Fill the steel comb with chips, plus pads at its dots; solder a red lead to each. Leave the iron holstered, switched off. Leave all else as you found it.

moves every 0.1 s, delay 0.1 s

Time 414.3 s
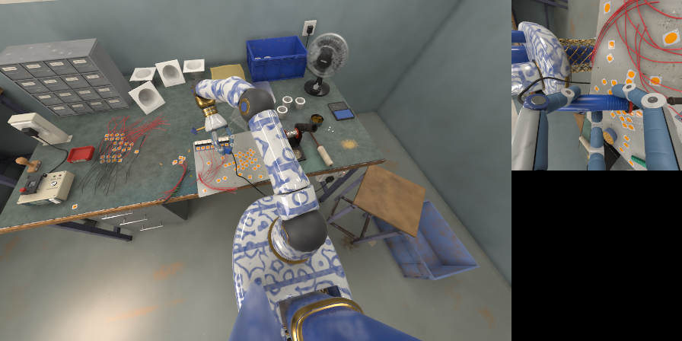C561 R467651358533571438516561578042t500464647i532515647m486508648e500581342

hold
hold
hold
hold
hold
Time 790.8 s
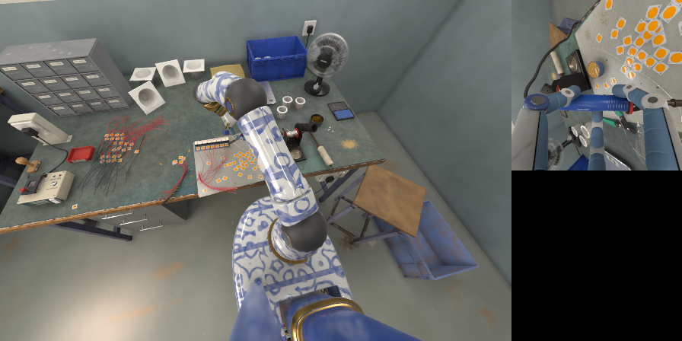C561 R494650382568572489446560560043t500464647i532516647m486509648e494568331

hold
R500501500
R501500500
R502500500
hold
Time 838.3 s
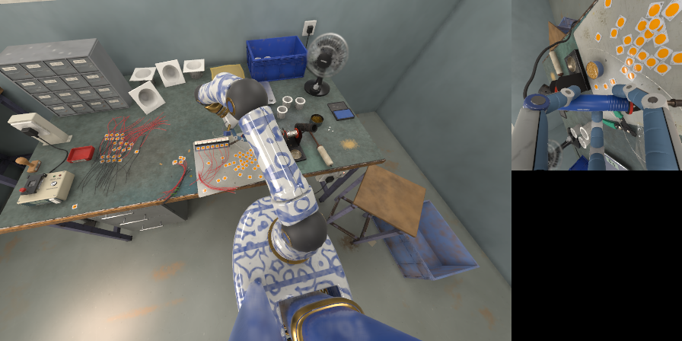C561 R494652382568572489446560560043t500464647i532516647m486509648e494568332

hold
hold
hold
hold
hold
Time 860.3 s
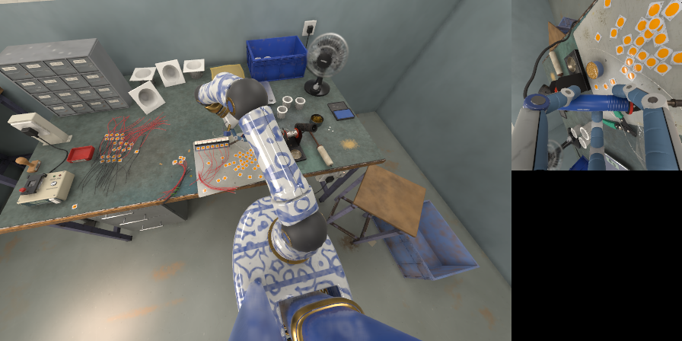C561 R495652382568572489446559560043t500464647i532516647m486509648e494568332

hold
hold
hold
hold
hold
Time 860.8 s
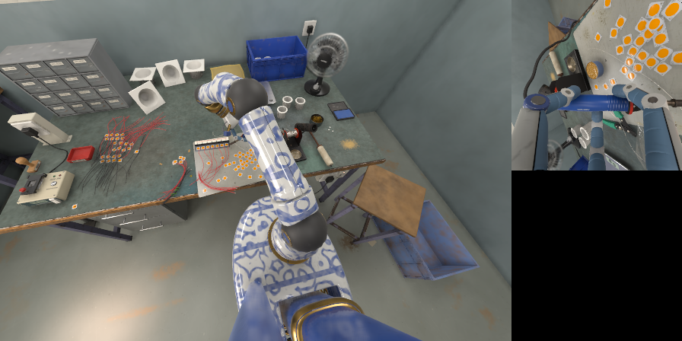C561 R495652382568572489446559560043t500464647i532516647m486509648e494568332

hold
hold
hold
hold
hold
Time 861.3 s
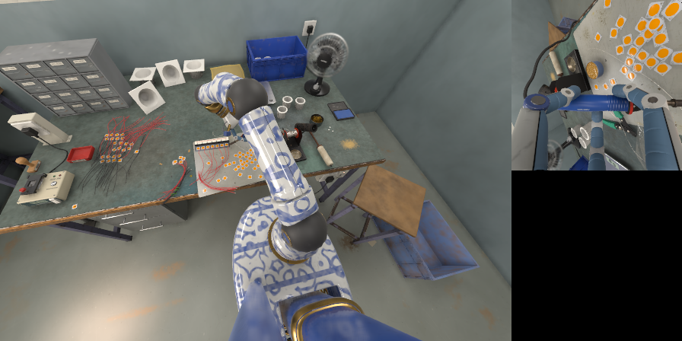C561 R495652382568572489446559560043t500464647i532516647m486509648e494568332

hold
hold
hold
hold
hold
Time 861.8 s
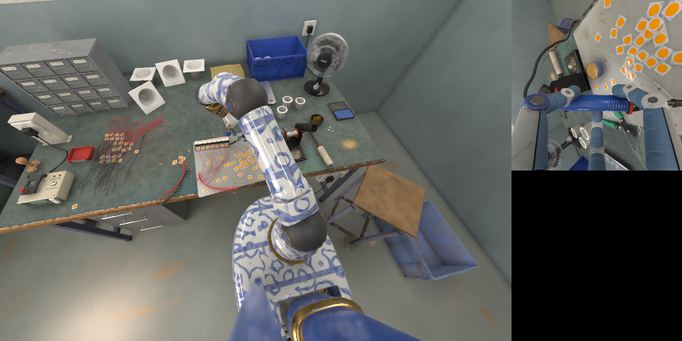C561 R495652382568572489446559560043t500464647i532516647m486509648e494568332

R500497500
R501494500
R503494501
R506496501
R505498501
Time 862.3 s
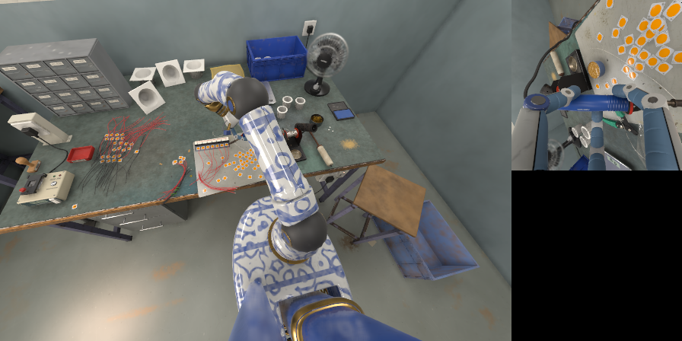C561 R495650382568572489446559560043t500464647i532516647m486509648e495567331

hold
hold
hold
hold
hold
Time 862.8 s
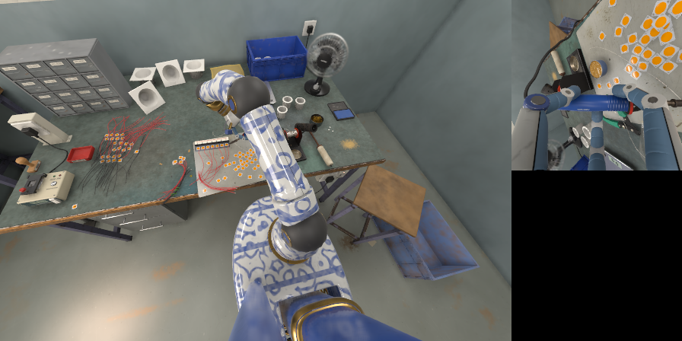C561 R496650383568572489446559560043t500464647i532516647m486509648e496566331

hold
hold
hold
hold
hold
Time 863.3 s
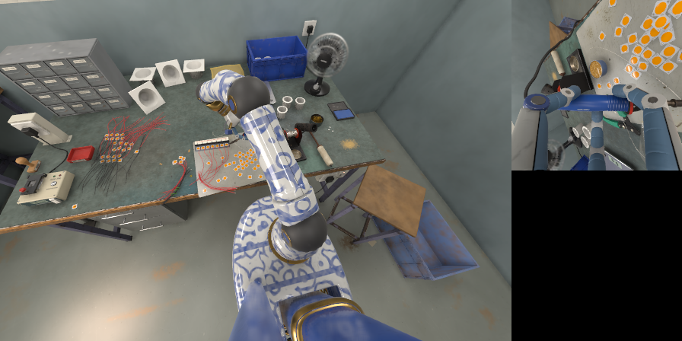C561 R496650383568572489446559560043t500464647i532516647m486509648e496566331

R497502499
R495504498
R495504498
hold
hold
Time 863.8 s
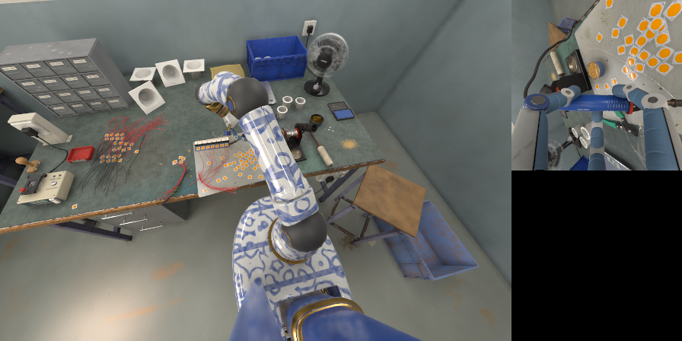C561 R495651382568572489446559560043t500464647i532516647m486509648e495567331

hold
hold
hold
R500500500
R499501500
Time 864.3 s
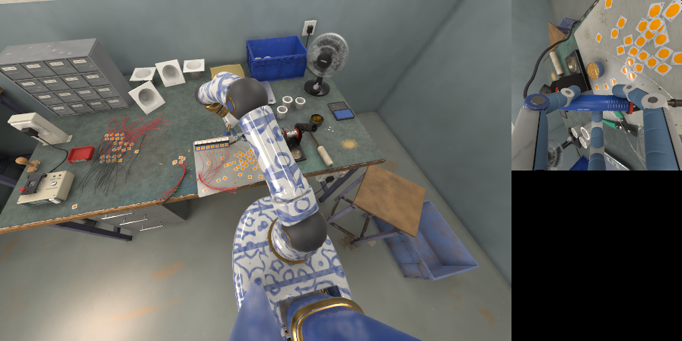C561 R495651382568572489446559560043t500464647i532516647m486509648e494567331

hold
R500501500
hold
hold
hold
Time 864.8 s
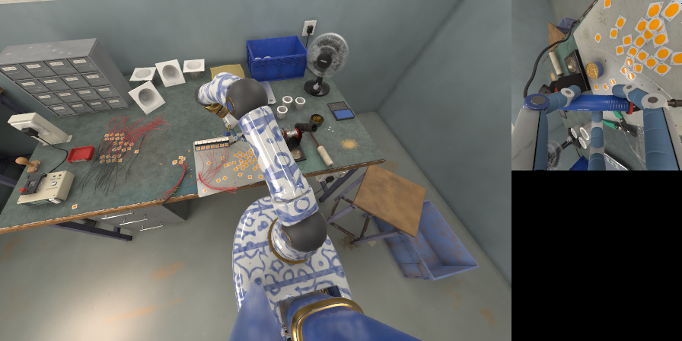C561 R494652382568572489446559560043t500464647i532516647m486509648e494568332

hold
hold
hold
R500500500
hold
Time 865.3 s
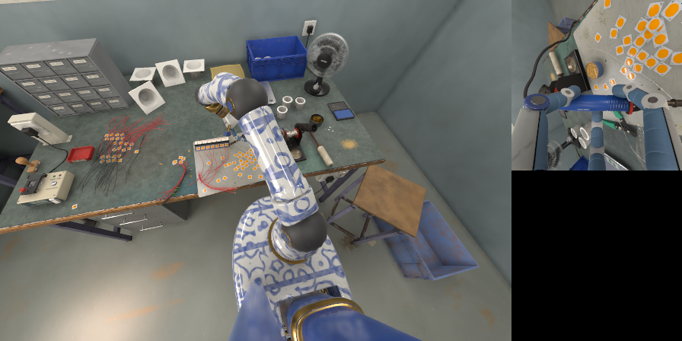C561 R494652382568572489446559560043t500464647i532516647m486509648e494568331

hold
R500500500
hold
hold
hold
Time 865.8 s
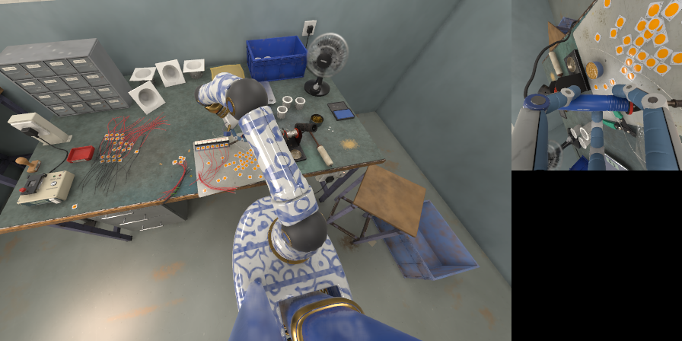C561 R494652382568572489446559560043t500464647i532516647m486509648e494568332

hold
hold
hold
hold
hold
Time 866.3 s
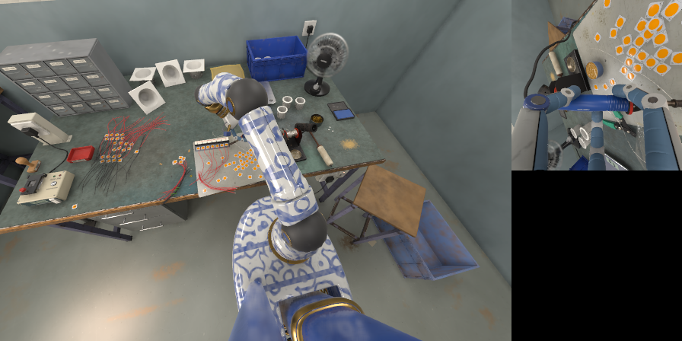C561 R494652382568572489446559560043t500464647i532516647m486509648e494568332

hold
hold
hold
hold
hold
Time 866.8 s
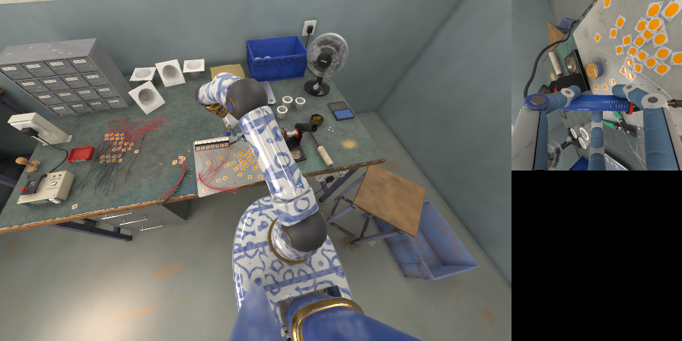C561 R494652382568572489446559560043t500464647i532516647m486509648e494568332

hold
hold
hold
hold
hold
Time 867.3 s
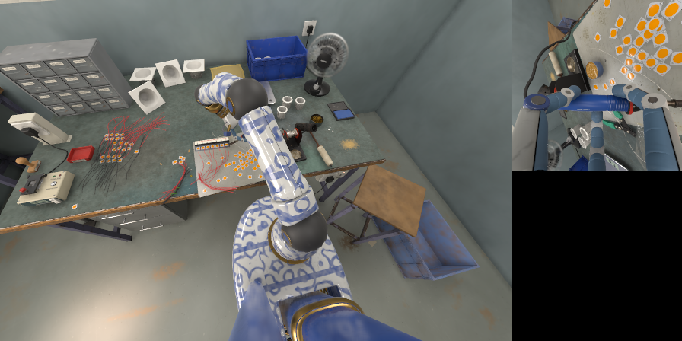C561 R494652382568572489446559560043t500464647i532516647m486509648e494568332

hold
hold
hold
hold
hold
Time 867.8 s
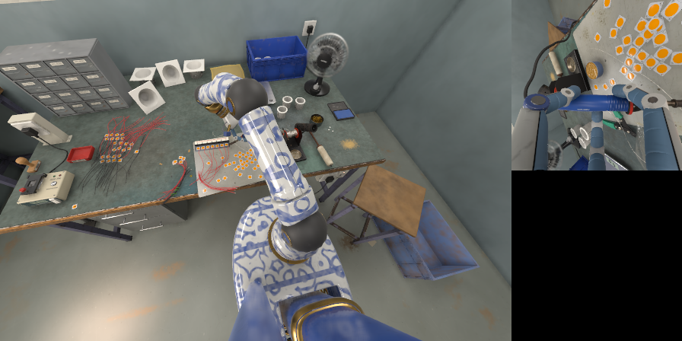C561 R494652382568572489446559560043t500464647i532516647m486509648e494568332

hold
hold
hold
hold
hold
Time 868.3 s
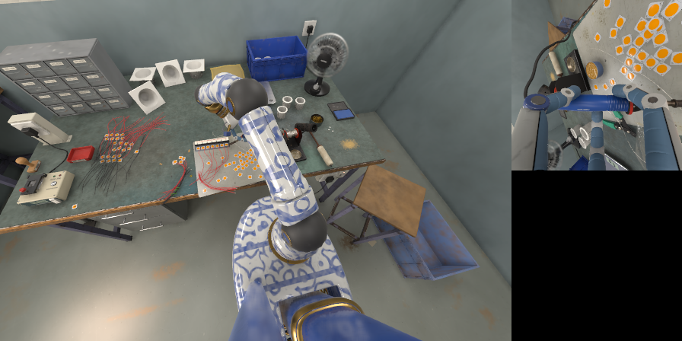C561 R494652382568572489446559560043t500464647i532516647m486509648e494568332

hold
hold
hold
hold
hold
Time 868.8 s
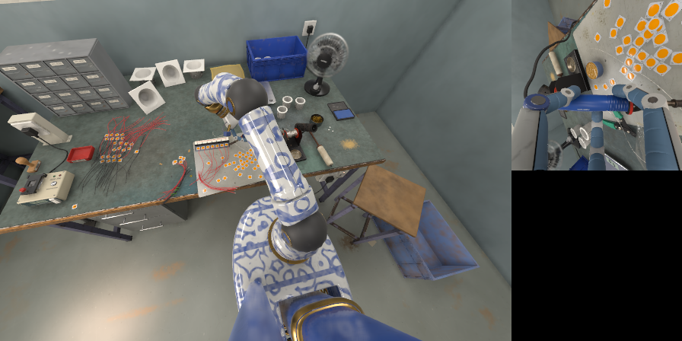C561 R494652382568572489446559560043t500464647i532516647m486509648e494568332

hold
hold
hold
R500499500
hold
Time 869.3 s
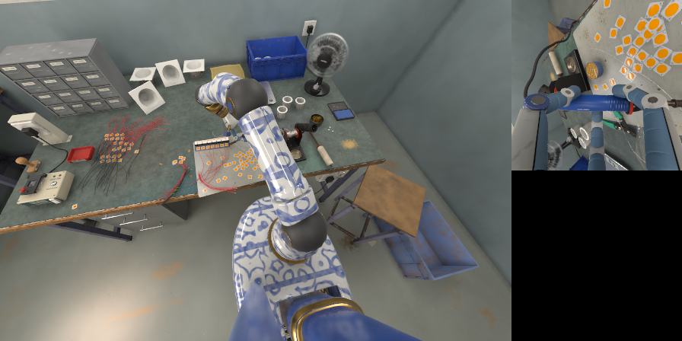C561 R494652382568572489446559560043t500464647i532516647m486509648e494568332

hold
R500499500
R500498500
hold
hold
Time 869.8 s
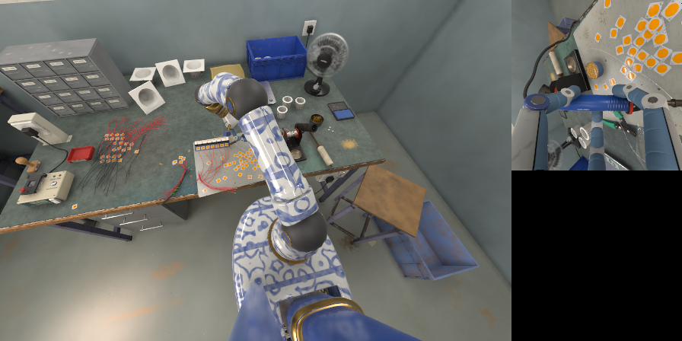C561 R494652382568572489446559560043t500464647i532516647m486509648e494568331

R501499500
hold
R500497500
R500496500
R503495500
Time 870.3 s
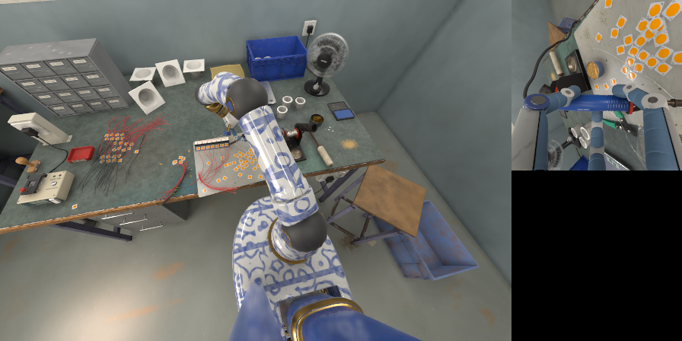C561 R495651382568572489446559560043t500464647i532516647m486509648e494567331

R506497501
R505498501
hold
hold
hold
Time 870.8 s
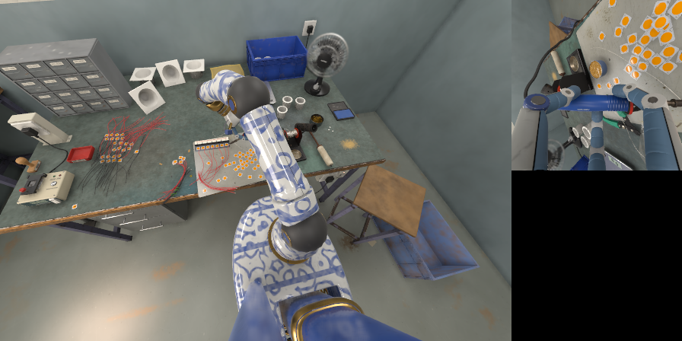C561 R496650382568572489446559560043t500464647i532516647m486509648e495566331

hold
hold
hold
hold
hold
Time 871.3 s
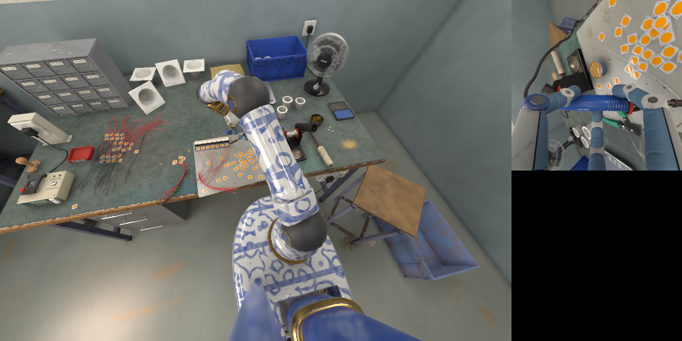C561 R496650382568572489446559560043t500464647i532516647m486509648e495566331

hold
hold
R497502500
R494505500
R495504500
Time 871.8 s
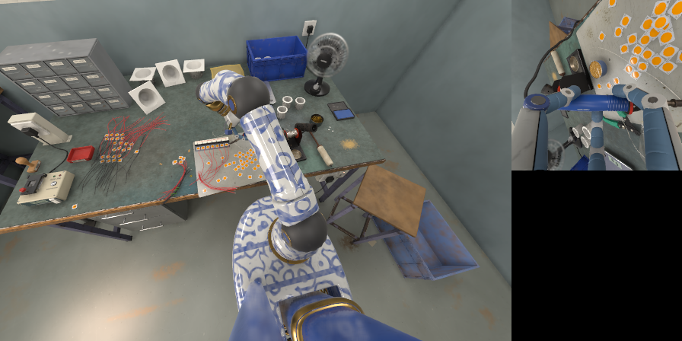C561 R496650383568572489446559560043t500464647i532516647m486509648e495567331

R498502500
R500501500
hold
hold
R500500500
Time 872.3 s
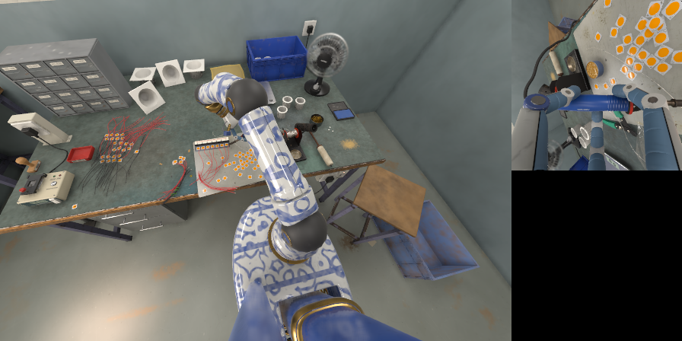C561 R495652383568572489446559560043t500464647i532516647m486509648e494568332

hold
hold
hold
hold
R500499499
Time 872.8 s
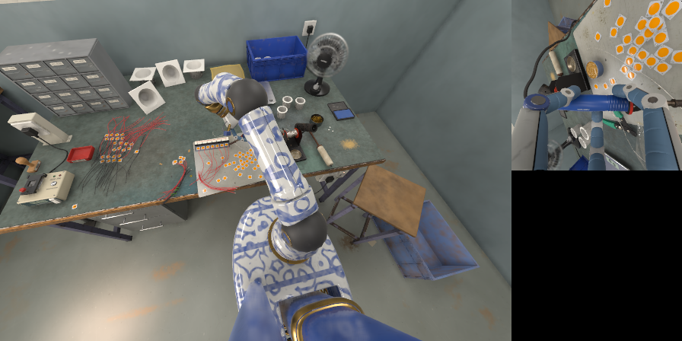C561 R495652383568572489446559560043t500464647i532516647m486509648e494568332

R500500499
hold
hold
hold
hold
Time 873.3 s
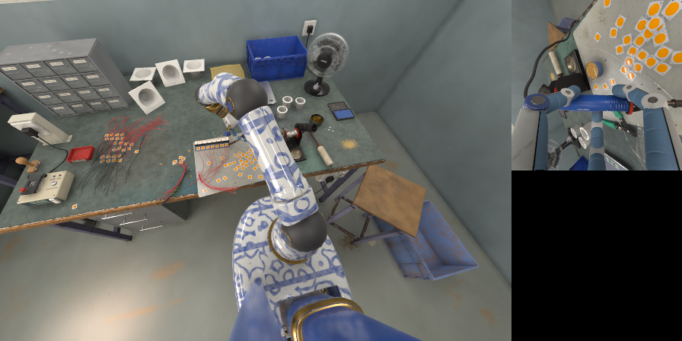C561 R495652382568572489446559560043t500464647i532516647m486509648e494568332

hold
hold
hold
hold
hold
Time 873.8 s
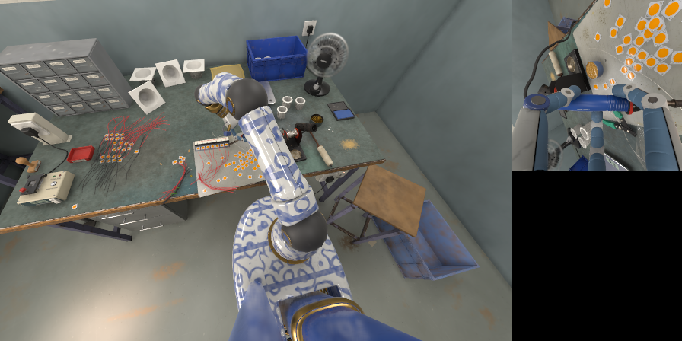C561 R494652382568572489446559560043t500464647i532516647m486509648e494568332

hold
hold
hold
hold
hold
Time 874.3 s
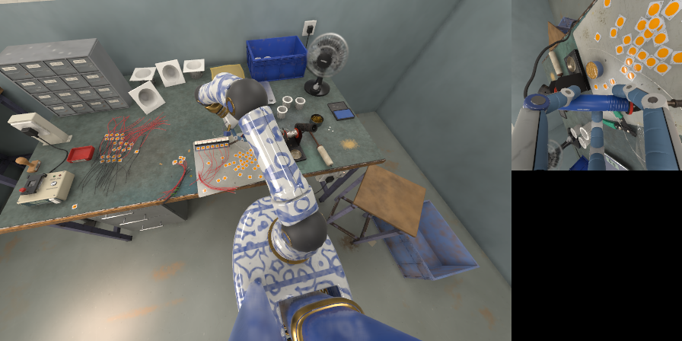C561 R494652382568572489446559560043t500464647i532516647m486509648e494568332

hold
hold
hold
hold
hold
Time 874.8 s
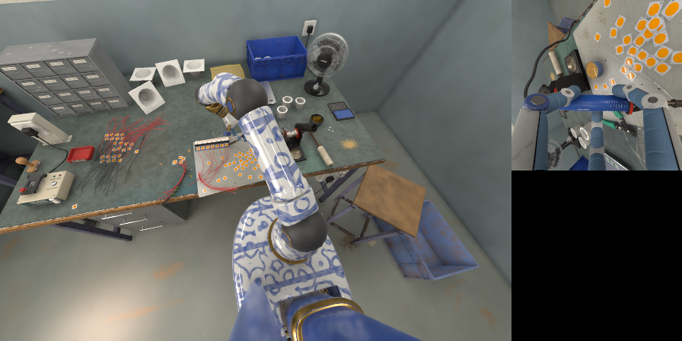C561 R494652382568572489446559560043t500464647i532516647m486509648e494568332

hold
hold
hold
hold
hold
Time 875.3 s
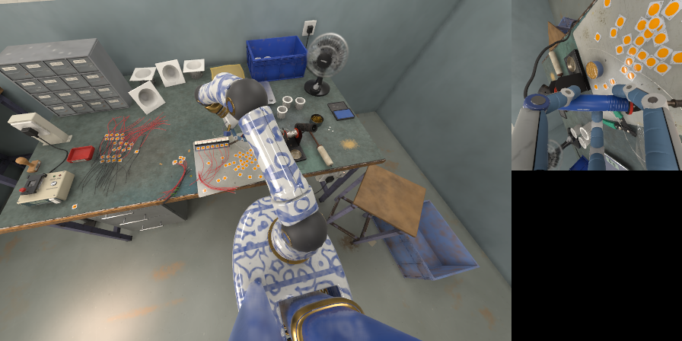C561 R494652382568572489446559560043t500464647i532516647m486509648e494568332

hold
hold
hold
hold
hold
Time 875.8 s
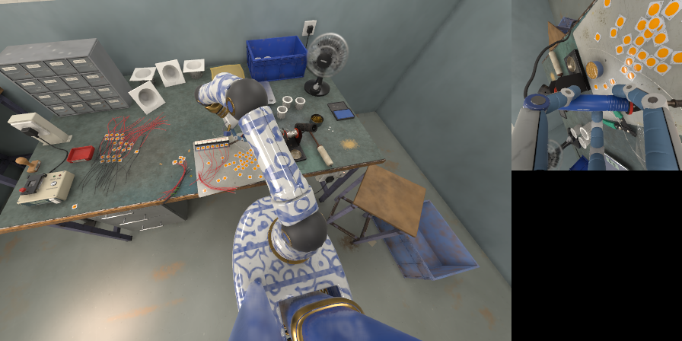C561 R494652382568572489446559560043t500464647i532516647m486509648e494568332

hold
hold
hold
hold
hold
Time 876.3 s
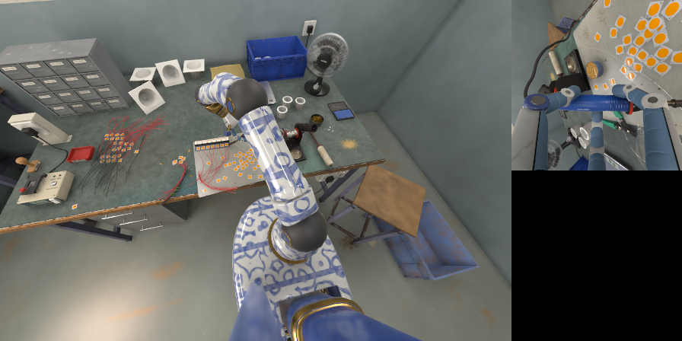C561 R494652382568572489446559560043t500464647i532516647m486509648e494568332

hold
hold
hold
hold
R500497500
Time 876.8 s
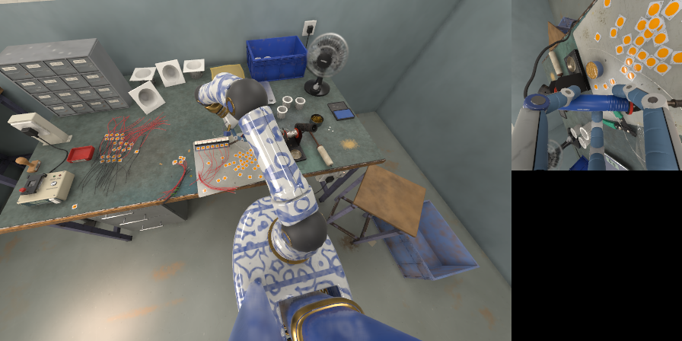C561 R494652382568572489446559560043t500464647i532516647m486509648e494568332

R500494500
R503494500
R506496501
hold
hold
